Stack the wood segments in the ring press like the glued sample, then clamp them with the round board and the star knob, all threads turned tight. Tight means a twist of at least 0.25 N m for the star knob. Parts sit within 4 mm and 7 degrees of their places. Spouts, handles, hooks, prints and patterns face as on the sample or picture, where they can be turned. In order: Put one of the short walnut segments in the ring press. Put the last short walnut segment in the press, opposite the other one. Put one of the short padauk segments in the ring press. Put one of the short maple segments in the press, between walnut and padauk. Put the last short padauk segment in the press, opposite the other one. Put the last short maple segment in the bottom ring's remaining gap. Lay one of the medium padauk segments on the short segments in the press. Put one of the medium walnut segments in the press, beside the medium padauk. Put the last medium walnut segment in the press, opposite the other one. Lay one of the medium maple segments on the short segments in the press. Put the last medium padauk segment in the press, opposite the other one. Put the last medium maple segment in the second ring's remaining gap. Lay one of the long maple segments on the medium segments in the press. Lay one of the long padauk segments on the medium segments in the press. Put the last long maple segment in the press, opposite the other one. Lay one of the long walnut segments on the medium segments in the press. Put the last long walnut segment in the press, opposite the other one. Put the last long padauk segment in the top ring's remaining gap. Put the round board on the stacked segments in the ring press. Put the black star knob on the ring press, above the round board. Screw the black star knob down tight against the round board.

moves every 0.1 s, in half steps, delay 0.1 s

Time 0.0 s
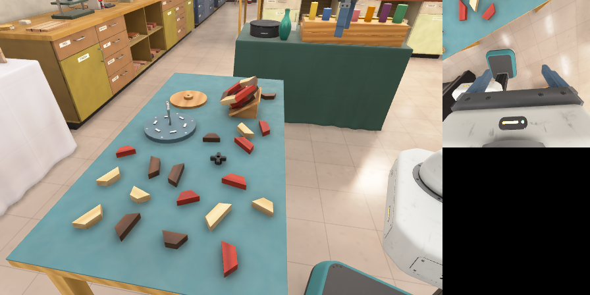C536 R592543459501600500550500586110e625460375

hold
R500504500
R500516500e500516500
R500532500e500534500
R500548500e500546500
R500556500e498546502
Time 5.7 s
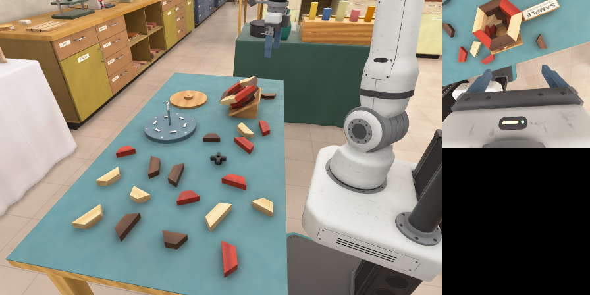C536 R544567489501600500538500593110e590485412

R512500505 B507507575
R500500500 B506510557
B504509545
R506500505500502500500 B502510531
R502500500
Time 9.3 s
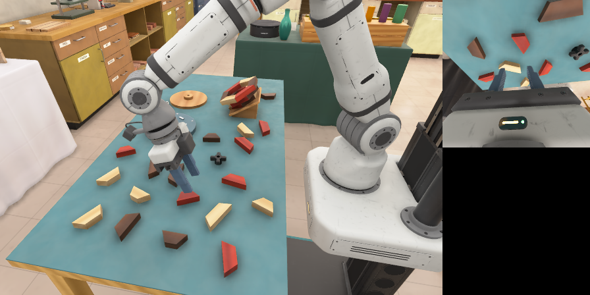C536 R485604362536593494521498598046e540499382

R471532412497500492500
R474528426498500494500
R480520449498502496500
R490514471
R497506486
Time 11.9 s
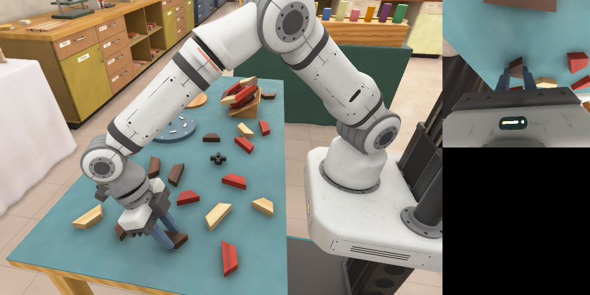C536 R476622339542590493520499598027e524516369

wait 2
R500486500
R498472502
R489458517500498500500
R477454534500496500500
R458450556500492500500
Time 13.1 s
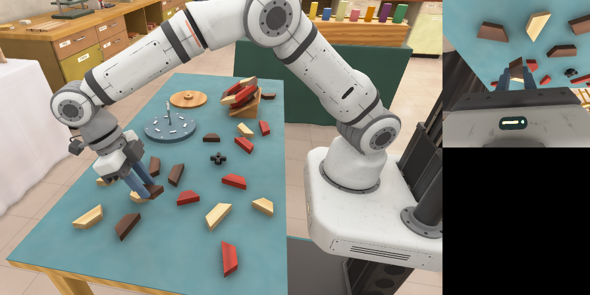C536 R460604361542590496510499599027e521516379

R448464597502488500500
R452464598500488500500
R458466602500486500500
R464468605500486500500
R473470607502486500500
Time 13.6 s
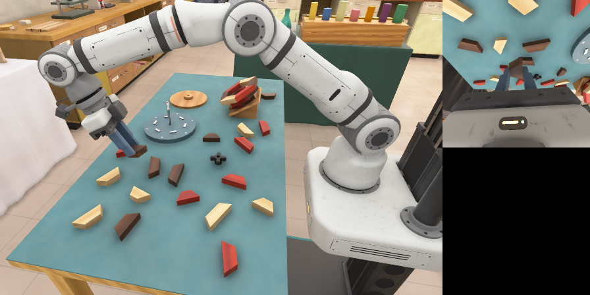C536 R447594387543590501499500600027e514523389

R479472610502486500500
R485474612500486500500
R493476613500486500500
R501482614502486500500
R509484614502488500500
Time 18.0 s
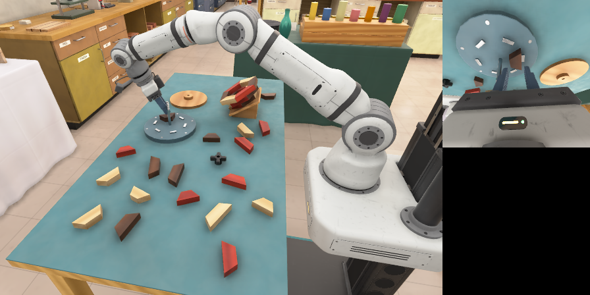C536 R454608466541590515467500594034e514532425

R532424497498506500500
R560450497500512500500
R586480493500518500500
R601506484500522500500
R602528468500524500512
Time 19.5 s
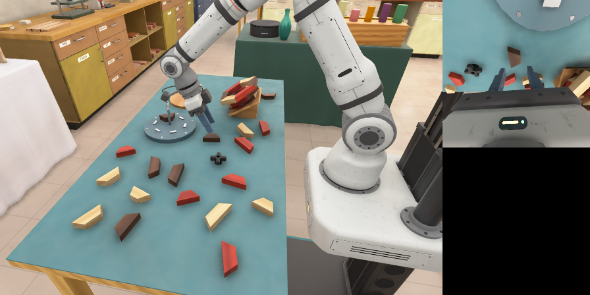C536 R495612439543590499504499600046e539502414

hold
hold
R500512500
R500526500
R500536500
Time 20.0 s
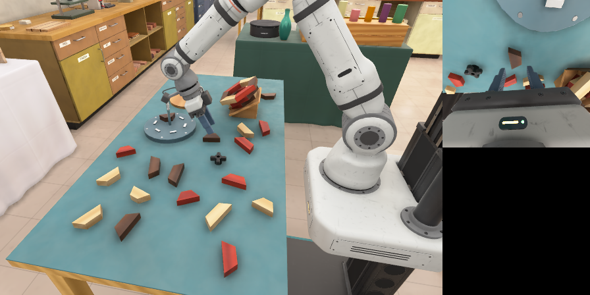C536 R495614439543590499504500600046e539502414

R502536500
R500528500
R500518500
R500510500
hold
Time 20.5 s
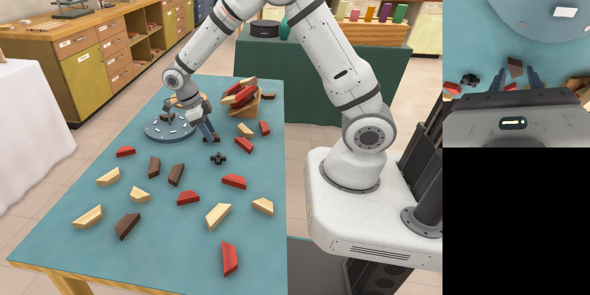C536 R495621439543590498504500600046e535505416

hold
R500498500500500500460
R500498500500500500460
R500498500500500500460
R500500500500500500461
hold
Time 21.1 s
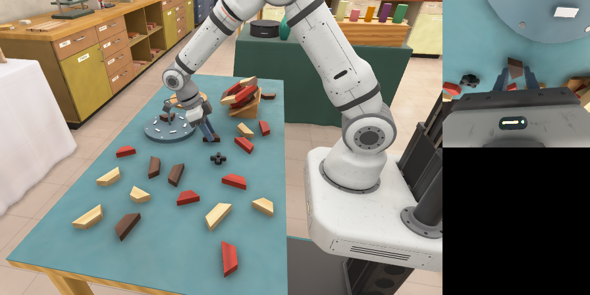C536 R495621438543590498504500600030e535505416

hold
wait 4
R500488502
R498472502
R486456503500496500500
R468452507500490500500
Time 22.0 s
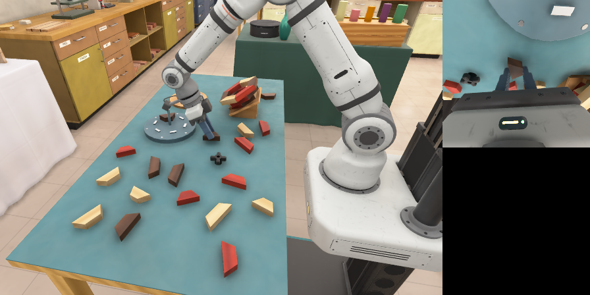C536 R495619439543590498504500600027e536504415

R439456515500480500500
R416466523500472500500
R400478526500468500500
R398488526500468500500
R410496523500472500500
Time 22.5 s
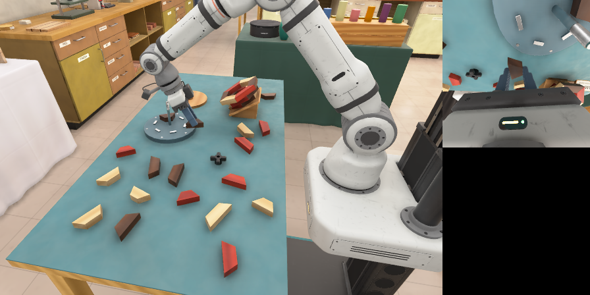C536 R478609443543590506485500599027e530509415

R425504518500476500500
R449506512500484500500
R471506508500490502500
R488504505
R496502500
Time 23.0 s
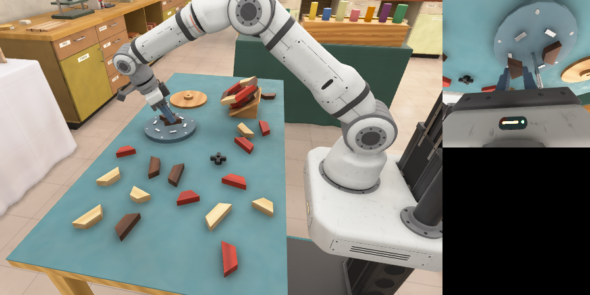C536 R461610447541590514468501595027e519520415

hold
hold
R500510502
R500520502
R498524504
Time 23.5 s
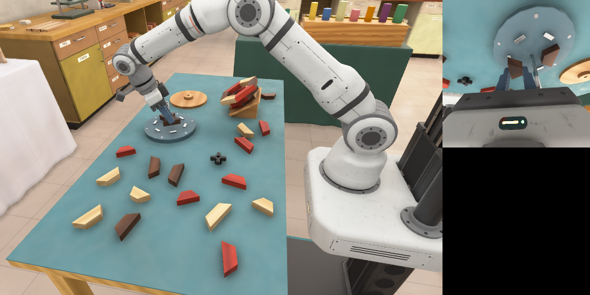C536 R460610447540590514467500594027e519520415

R498520504
R498516504
R500516502
R502514500
R502512498
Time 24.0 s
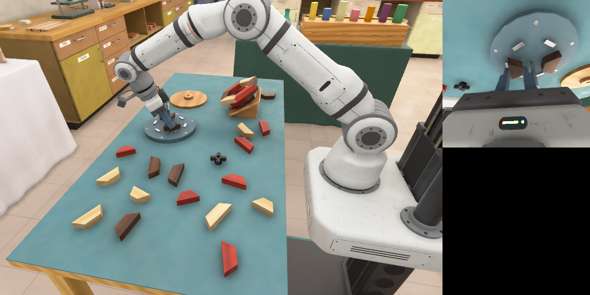C536 R460616448540590514467500594027e517523416

hold
hold
hold
R500500500500500500510
R500500500500500500507
hold
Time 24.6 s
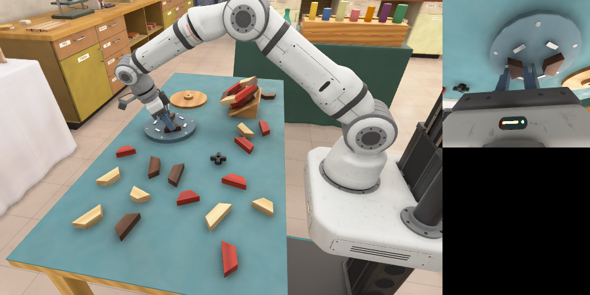C536 R460617448541590514467500594027e517523416

hold
R500494500
R500482500
R503472490
R508472473
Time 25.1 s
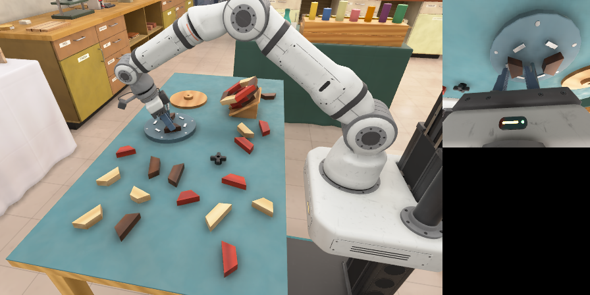C536 R460616448541590514467500594034e517523416

R514476447
R520480422
R524484404500502500500
R528488397
R528490395500502498500
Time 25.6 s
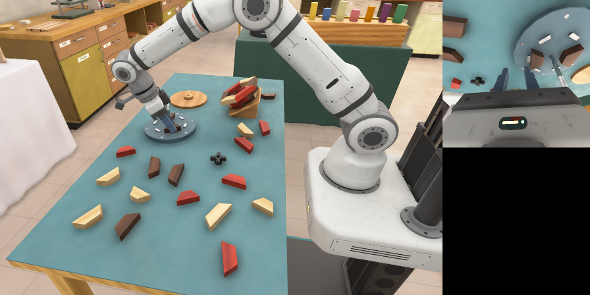C536 R464610433540590514467500595034e522515408

R528490395500502498500
R527492393
R528494395500502500500
R528494395500502500512
R528496395498504500500
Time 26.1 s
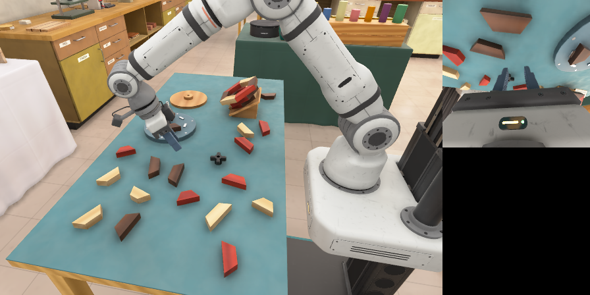C536 R471608406541590514469499595034e528508395

R528500395
R528506397
R524510404
R521514418500502500500
R515518443
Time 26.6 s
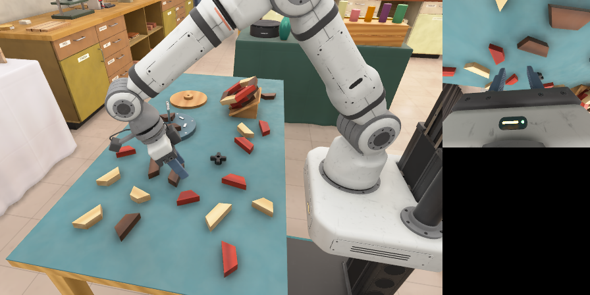C536 R478609379541590513470499595046e532505384

R507520467
R503514486
R502506496
hold
hold
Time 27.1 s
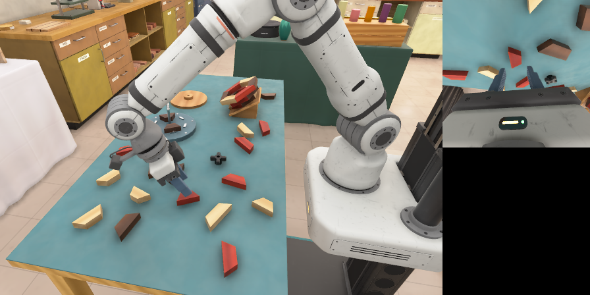C536 R481613371541590513471499596046e531506380

hold
R500514500
R500528502
R500538502
R502536500
R502526500
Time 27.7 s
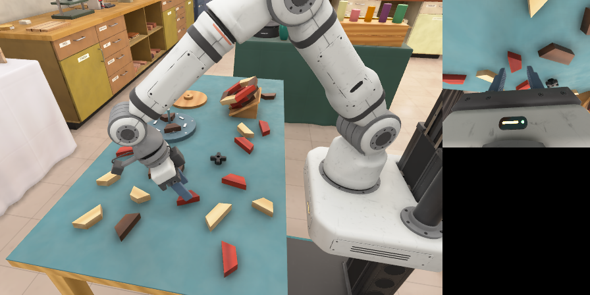C536 R481617371541590513471500596046e529508379

R500518500
hold
hold
hold
R500500500500500500460
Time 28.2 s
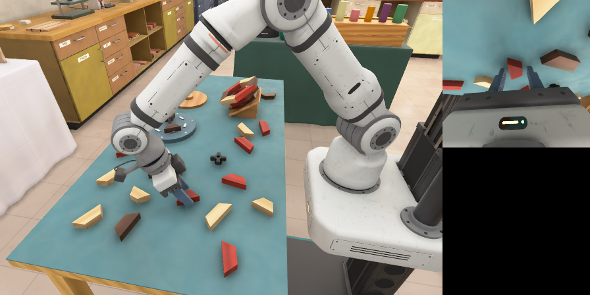C536 R481622371541590513471499596046e528510379

R500500500500500500460
R500500500500500500460
R500498500500500500460
hold
hold
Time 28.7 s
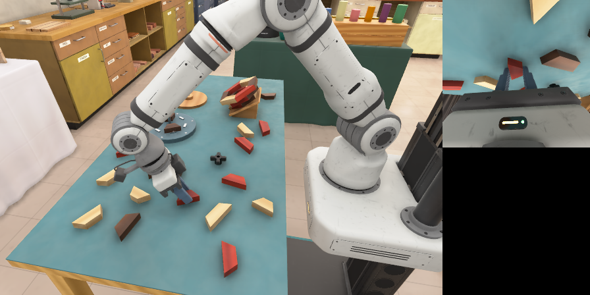C536 R481622371541590513471500596027e527510379

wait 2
R500486500
R500468502
R495448516500506500500
R489440535500514500500
R477444564500524500500
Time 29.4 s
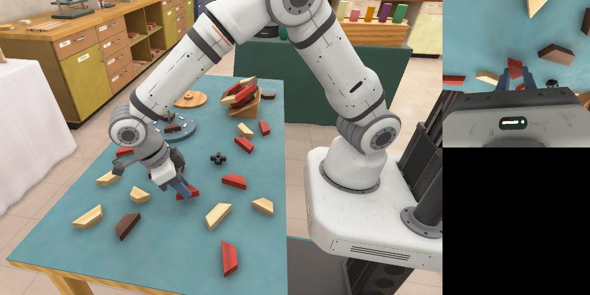C536 R480616372541590512472499596027e530508380

R469456585500530500500
R464470599500536500500
R462480603500538500500
R462490603500538500500
R460496604500538500500
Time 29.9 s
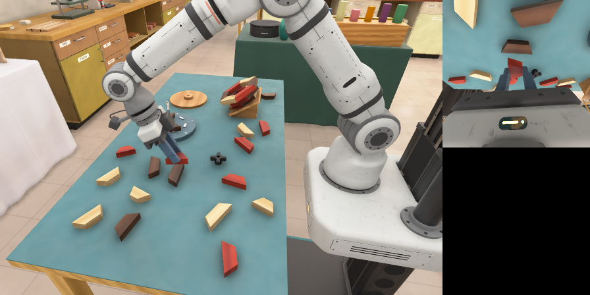C536 R472605393543590500500500600027e529507393

R460500606502538500500
R460504606502538500500
R460506604500538500500
R460508604500538500500
R460510604500536500500
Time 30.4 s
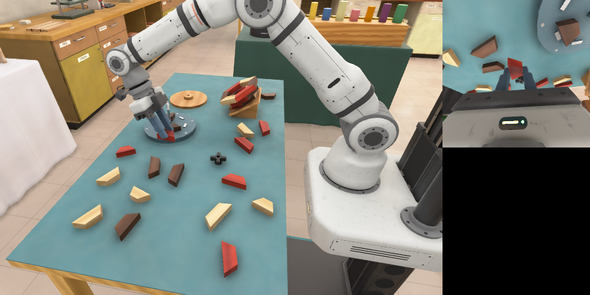C536 R462606420541590486534500594027e522516410

R460514602500536500500
R465516591502534500500
R470514577502528500500
R480510552500518502500
R488510531500512502500
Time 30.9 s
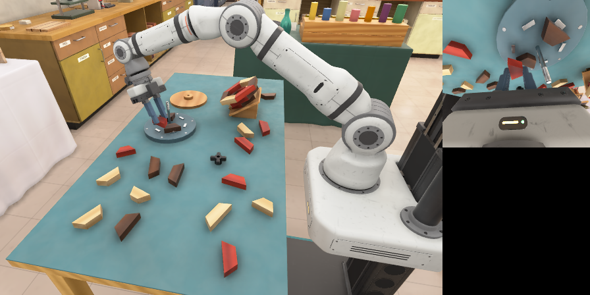C536 R452609445535590474561499579027e515531426

R495504514
R498502504
R500500500
hold
R500500500
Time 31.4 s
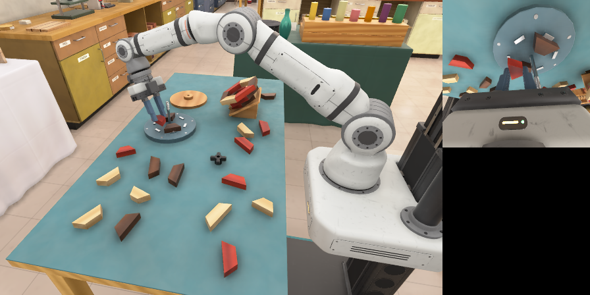C536 R450610449533590473565499576027e514534429

R500510500
R502520502
R504522502
R504520504
R502518504
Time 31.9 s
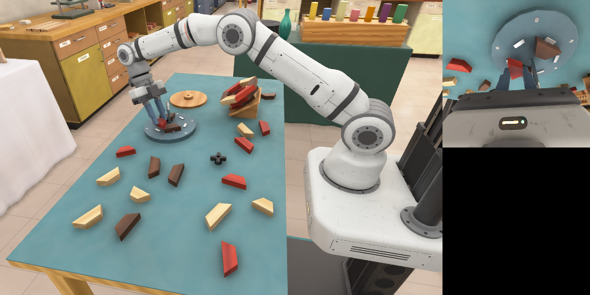C536 R451614449533590472565499576027e514535429

R500516502
R500514500
R500510498
R500506498
hold
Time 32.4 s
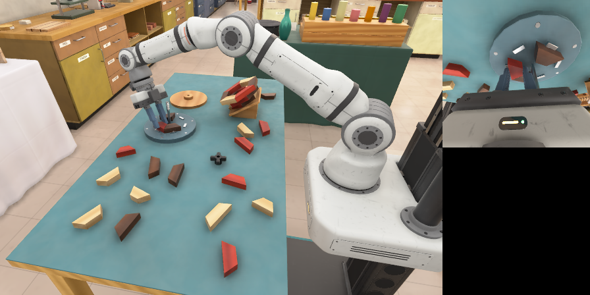C536 R451618450533590473565499576027e513536430

hold
R500502500500500500510
R500502500500500500507
hold
hold
R502490500
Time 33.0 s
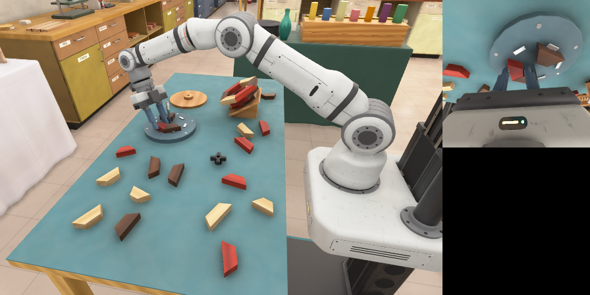C536 R451618449533590472565499576034e513537430

R500478500
R505468492
R512466479
R522468454
R536474429
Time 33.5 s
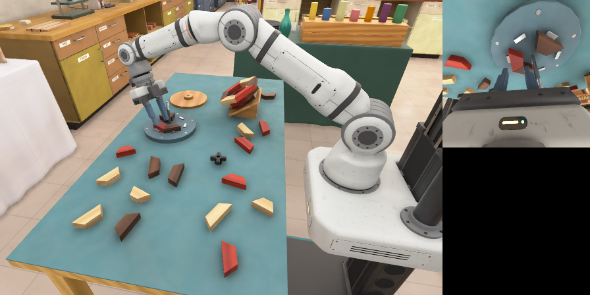C536 R452612447533590473565499576034e515533428

R547480410500498500500
R554486403
R556492401500498498500
R558496403500498498500
R558498405
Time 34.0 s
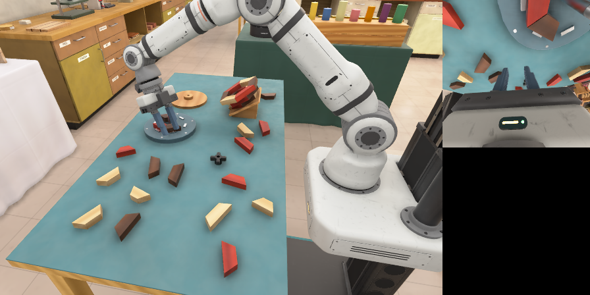C536 R466608423534590473564499577034e524514416

R563498409500498500500
R567498410
R571500412498498500500
R573502416498498500512
R576502420
